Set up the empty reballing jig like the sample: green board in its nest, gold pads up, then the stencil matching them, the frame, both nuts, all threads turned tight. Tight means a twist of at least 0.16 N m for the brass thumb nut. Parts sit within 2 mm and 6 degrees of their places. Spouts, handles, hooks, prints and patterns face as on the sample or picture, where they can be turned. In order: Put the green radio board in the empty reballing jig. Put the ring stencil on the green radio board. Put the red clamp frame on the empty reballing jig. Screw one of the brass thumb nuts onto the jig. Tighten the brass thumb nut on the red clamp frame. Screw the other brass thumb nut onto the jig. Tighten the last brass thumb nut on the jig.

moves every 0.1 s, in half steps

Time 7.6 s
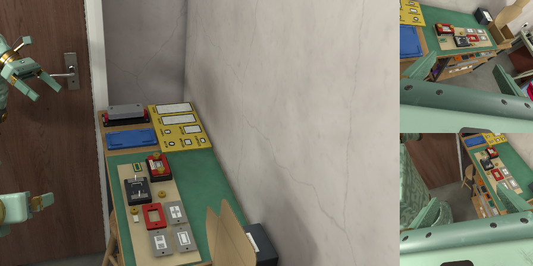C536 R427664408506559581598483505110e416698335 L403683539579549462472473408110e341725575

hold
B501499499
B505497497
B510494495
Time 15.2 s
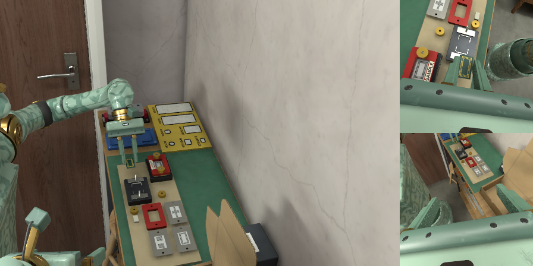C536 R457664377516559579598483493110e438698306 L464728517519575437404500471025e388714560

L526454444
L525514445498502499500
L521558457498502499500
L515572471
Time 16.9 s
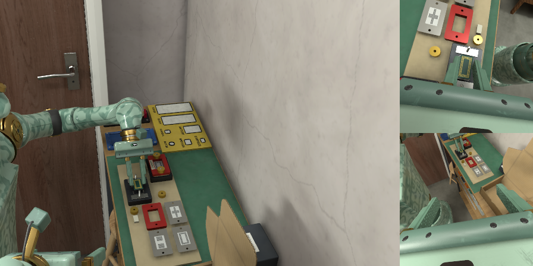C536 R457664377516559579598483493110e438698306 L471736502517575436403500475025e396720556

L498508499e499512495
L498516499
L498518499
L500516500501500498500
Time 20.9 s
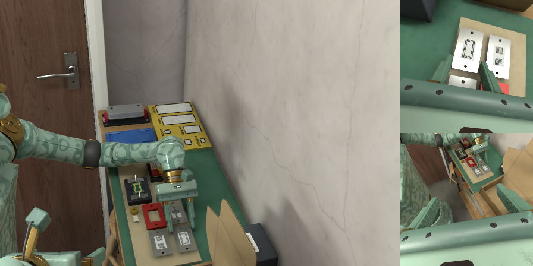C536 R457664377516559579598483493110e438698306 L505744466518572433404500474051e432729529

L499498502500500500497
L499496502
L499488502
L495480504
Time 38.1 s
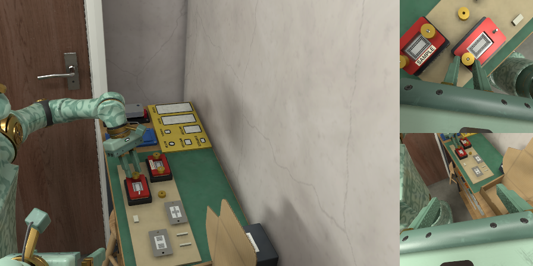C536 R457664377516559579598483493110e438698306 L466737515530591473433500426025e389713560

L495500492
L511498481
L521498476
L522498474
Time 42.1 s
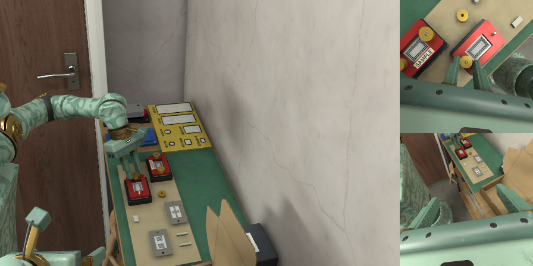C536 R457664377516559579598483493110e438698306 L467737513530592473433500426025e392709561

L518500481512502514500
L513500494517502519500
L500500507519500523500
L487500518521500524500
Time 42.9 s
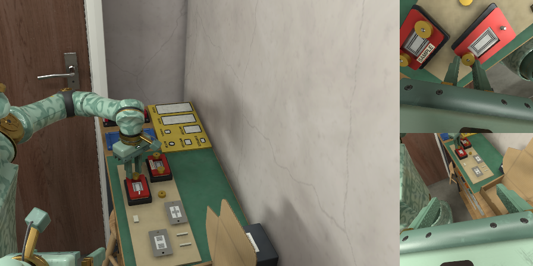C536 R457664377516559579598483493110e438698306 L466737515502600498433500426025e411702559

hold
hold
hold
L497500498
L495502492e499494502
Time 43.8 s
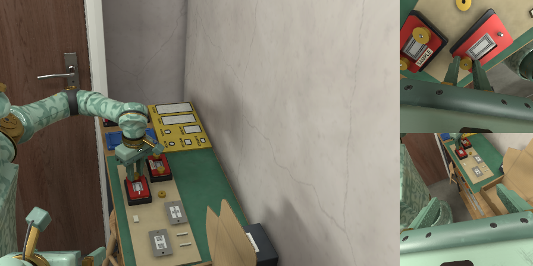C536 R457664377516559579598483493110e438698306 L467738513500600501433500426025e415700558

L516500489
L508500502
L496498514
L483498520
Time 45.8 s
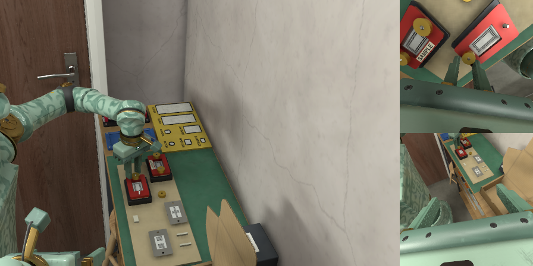C536 R457664377516559579598483493110e438698306 L465738516500600500433500426025e410698560

L504498486
L517500480
L520500474
L521498476
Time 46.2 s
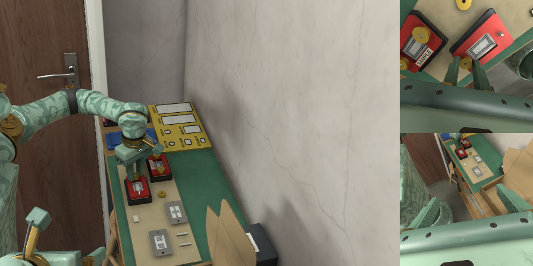C536 R457664377516559579598483493110e438698306 L468738513500600501433500426026e414699558

L517498487
L509498501
L496500514
L482500522
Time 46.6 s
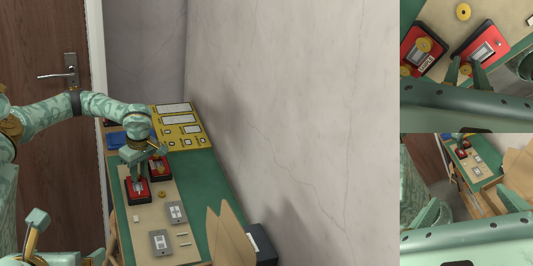C536 R457664377516559579598483493110e438698306 L470738512500600500433500426025e417699557

L472500528
L472500528
L484500516
L493500508
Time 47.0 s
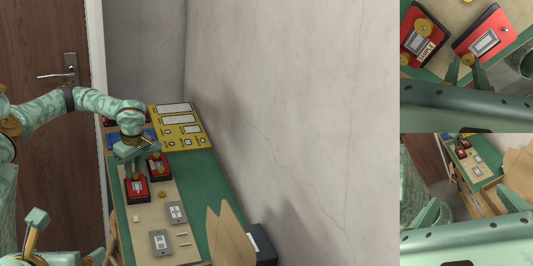C536 R457664377516559579598483493110e438698306 L466738516500600500433500426025e410698560

hold
hold
L497500498
L495500492500498500500
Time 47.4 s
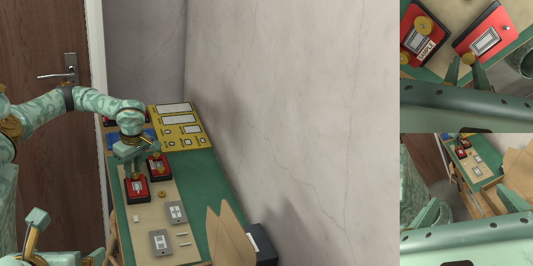C536 R457664377516559579598483493110e438698306 L465738516500600500433500426025e410697560

L503500488500484500500
L511498486500470500500
L512496488500462500500
L508494495500464500500
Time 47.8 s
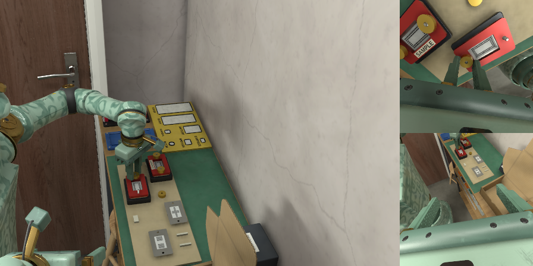C536 R457664377516559579598483493110e438698306 L467738514499600501448500415025e413699559

L503494499500476500500
hold
hold
hold
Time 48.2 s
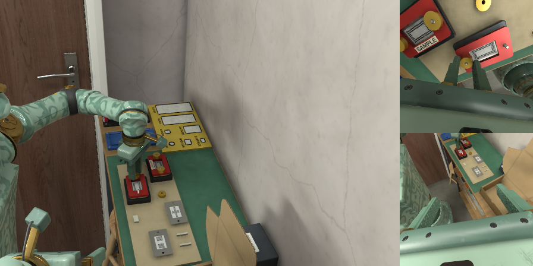C536 R457664377516559579598483493110e438698306 L467737514499600501457500410025e413699558

L499498502500500500495
hold
hold
hold
L500500500498510499500
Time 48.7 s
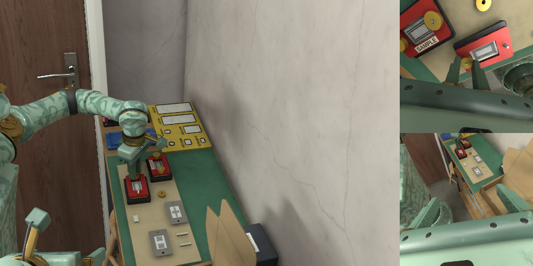C536 R457664377516559579598483493110e438698306 L467737514499600501457500410022e413699558

L500502500498526499500
L499502502500550500500
L499502502502576501500
L499502502500594500500
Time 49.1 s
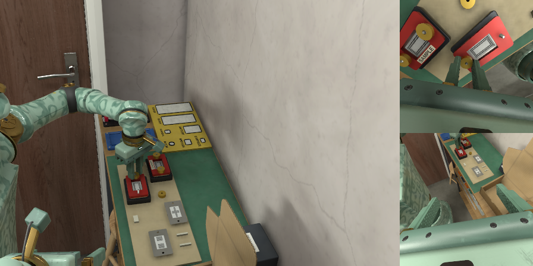C536 R457664377516559579598483493110e438698306 L467737514500600500429500429023e413697559

L497502501500602500500e499492502
L497502501500604500500
L498502499500604500500
L498500499500582500506
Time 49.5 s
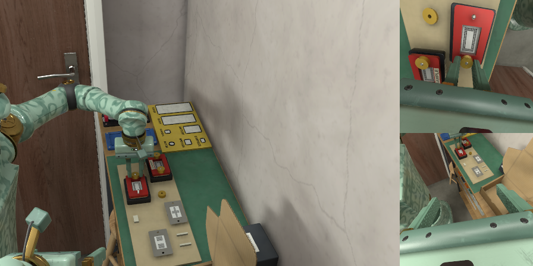C536 R457664377516559579598483493110e438698306 L467737514500600500400500496023e412695560

L498500499500542500500
hold
hold
hold
hold
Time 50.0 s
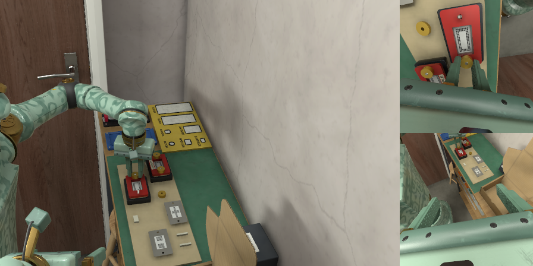C536 R457664377516559579598483493110e438698306 L467737514500600500401500513022e412694560

L498500499500502500490
hold
hold
hold
L498502499500510500500
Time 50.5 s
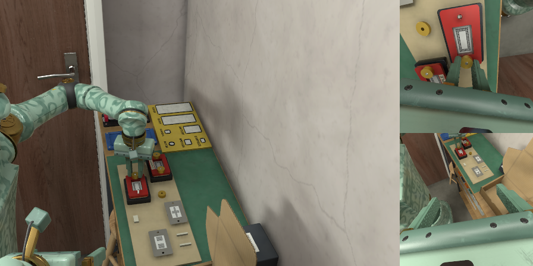C536 R457664377516559579598483493110e438698306 L467737514500600500401500513022e412694560

L498504499500526500500
L498506499500548500500
L498506499500568500500
L498506499502564501500
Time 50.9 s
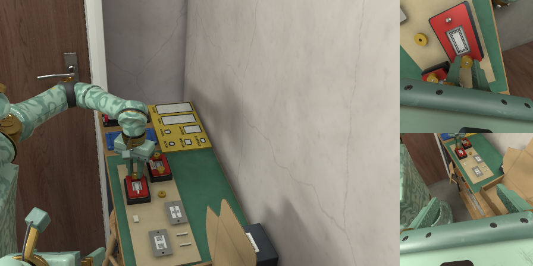C536 R457664377516559579598483493110e438698306 L467737514500600500409500542022e412693560

L498506499502536501500
hold
hold
L498506499502506501510
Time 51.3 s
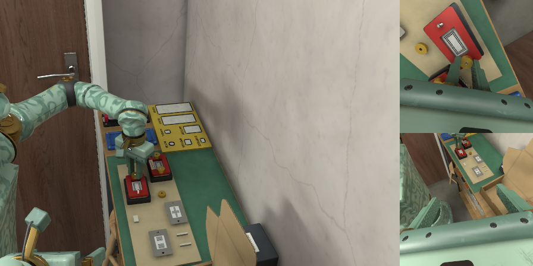C536 R457664377516559579598483493110e438698306 L467737514500600500416500554022e412692560

hold
hold
hold
hold
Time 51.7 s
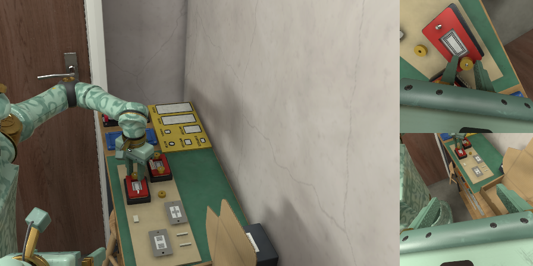C536 R457664377516559579598483493110e438698306 L467738514500600501417499556032e413693560

L497490501497498501500
L498480499495494501500
L502472497490484501500
L504470493484476500500
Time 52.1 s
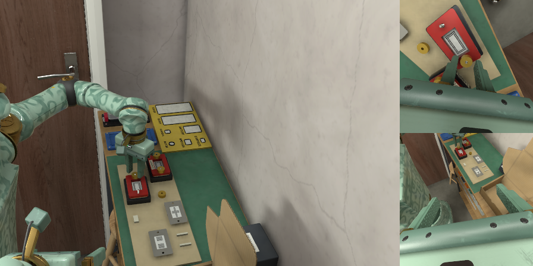C536 R457664377516559579598483493110e438698306 L467736514499600498415500553032e412692560

L510474492481472500500
L516478489480470502500
L524488484480470502500
L526496483480470502500
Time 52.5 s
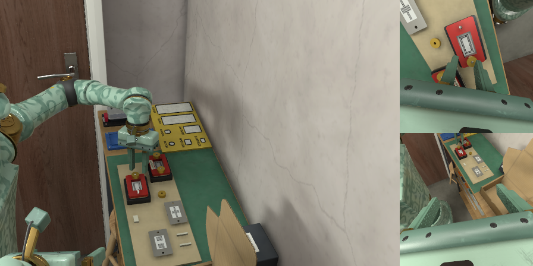C536 R457664377516559579598483493110e438698306 L471730511500598482405506531032e412693560

L528504484480470502500
L528508484480470502500
L526510483479472499500
L525512485479472499500
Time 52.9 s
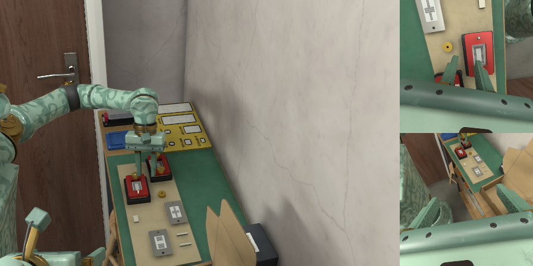C536 R457664377516559579598483493110e438698306 L477732508504595469401507508032e413697559

L527512486481470500500
L527512486481470500500
L527514486481470500500
L526514487480470502500
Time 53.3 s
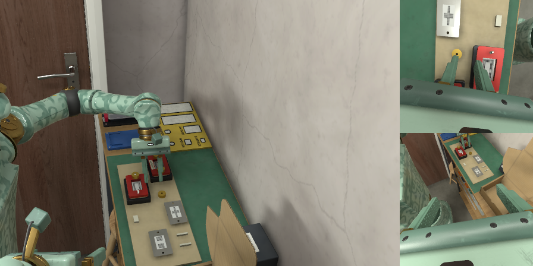C536 R457664377516559579598483493110e438698306 L483735505512590457401506485032e413701558

L524514486480470502500
L523516488481472500500
L519514491484476500500
L513510494488484500500e493520496
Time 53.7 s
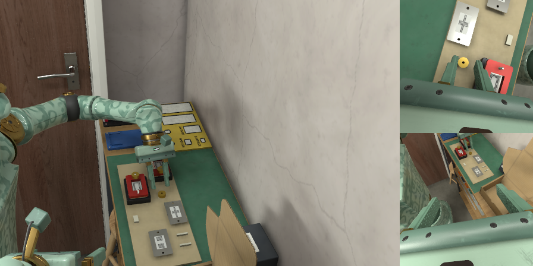C536 R457664377516559579598483493110e438698306 L488738502520583448406501465032e411706557

L506504497496492500500e496514495
hold
hold
L498500499500500500500
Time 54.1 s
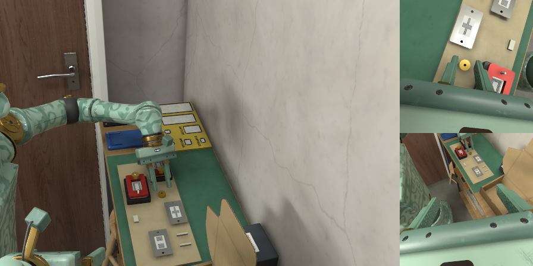C536 R457664377516559579598483493110e438698306 L489739502522582448408500461032e411707557

hold
L498506499
L498512499
L498520499500498500500
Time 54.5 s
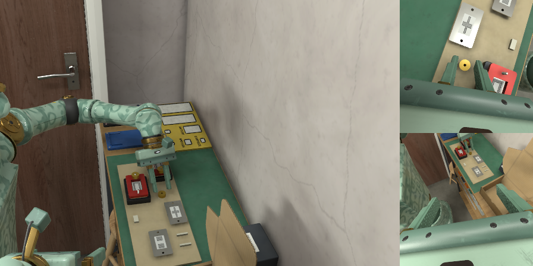C536 R457664377516559579598483493110e438698306 L489740502522582448408500461032e411708557

L498522499
L500518500
L500512500
L500506500
